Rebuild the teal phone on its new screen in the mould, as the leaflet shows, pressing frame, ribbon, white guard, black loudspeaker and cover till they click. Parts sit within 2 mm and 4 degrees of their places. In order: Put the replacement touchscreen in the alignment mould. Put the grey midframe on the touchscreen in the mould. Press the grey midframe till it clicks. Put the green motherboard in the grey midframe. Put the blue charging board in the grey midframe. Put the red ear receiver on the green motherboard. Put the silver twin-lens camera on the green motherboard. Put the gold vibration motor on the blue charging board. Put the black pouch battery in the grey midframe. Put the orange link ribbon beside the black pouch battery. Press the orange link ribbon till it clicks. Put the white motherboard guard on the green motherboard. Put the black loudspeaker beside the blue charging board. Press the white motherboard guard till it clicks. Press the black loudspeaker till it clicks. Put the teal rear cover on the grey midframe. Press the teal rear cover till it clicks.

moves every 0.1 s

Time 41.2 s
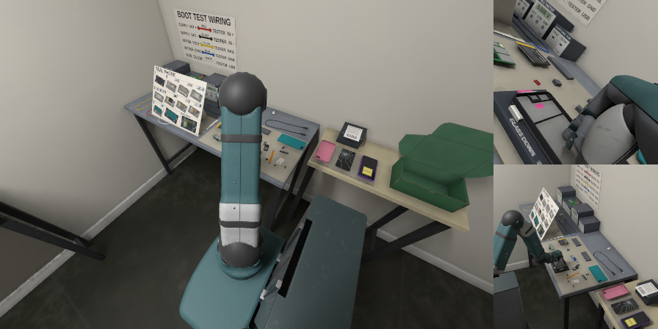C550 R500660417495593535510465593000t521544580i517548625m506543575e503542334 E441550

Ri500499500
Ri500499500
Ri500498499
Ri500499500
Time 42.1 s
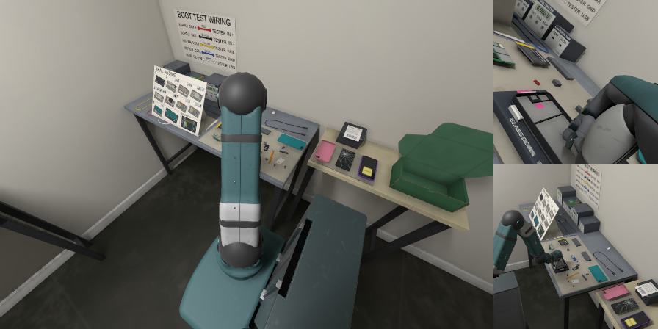C550 R500661418494593536510464593000t521544580i517548624m506543575e503543335 E441550

R500515500i500498499
Ri500498499
R500513500i500499500
R500508499i500501500
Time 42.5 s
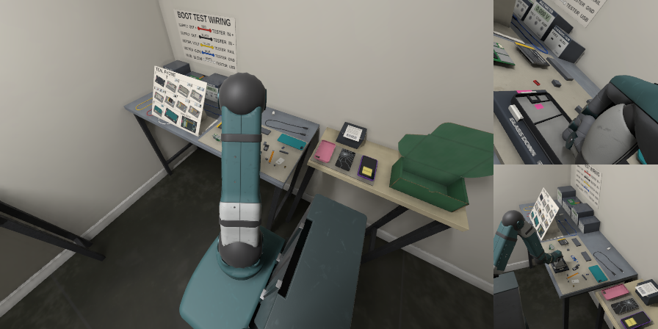C550 R500661418494593537510464593000t521544580i517547624m506543575e503543336 E441550

R500504499
R500503500
Ri500502501
Ri500498499
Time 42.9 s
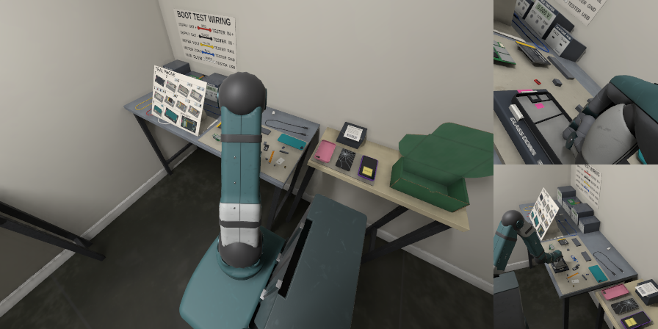C550 R500661417495593535510465593000t521544580i517549625m506543575e503542334 E441550

Ri500502500
Ri500499499
R500503500i500497499
Ri501495499
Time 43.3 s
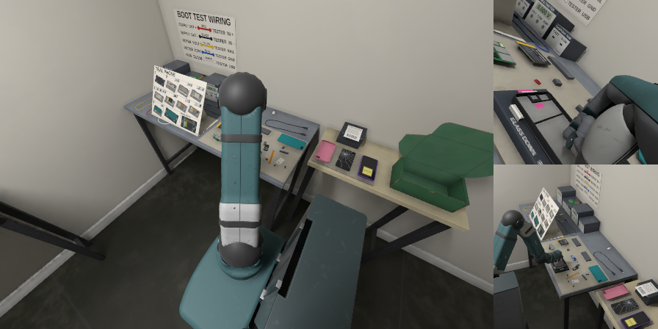C550 R500661417495593535510465593000t521544580i517549624m506543574e503542334 E441550

Ri501494498
Ri500497499
R500502499i501495498
R500494499
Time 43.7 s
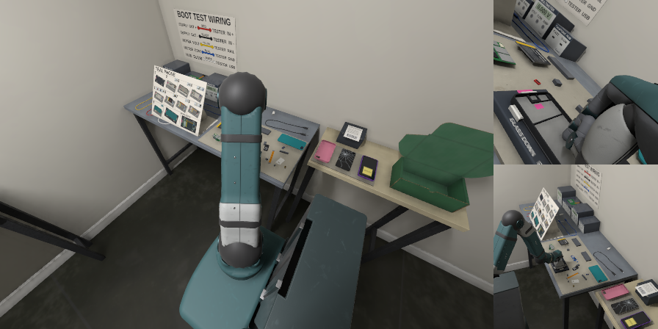C550 R500660417495594535510466593000t521544580i518546624m506543574e503542334 E441550

R500484499i501494497
R500478500i499500500
R500479500i499504502
R500487500i499505503
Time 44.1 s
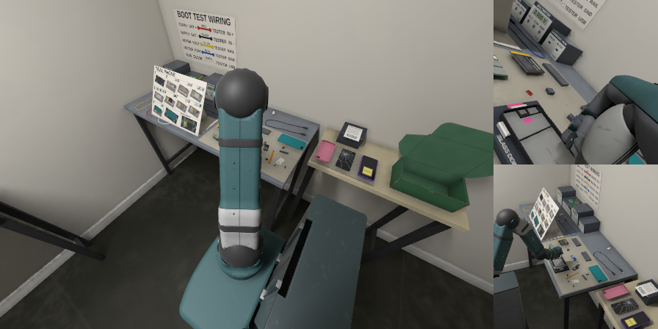C550 R500652417494594535510466593000t521544580i518546624m506543574e503538327 E441550

hold
Ri500501500
hold
hold
Rt500501506i499510503
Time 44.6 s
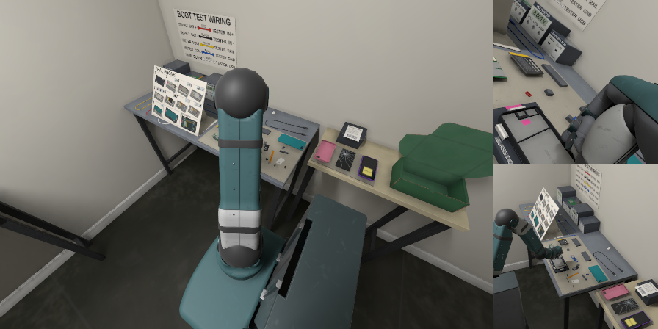C550 R500652417494594535510466594000t521543581i518545624m506543575e503537326 E441550

Rt498494526i497528505
Rt496472542i497541504
Rt494448535i498547499
Rt496453518i500538495
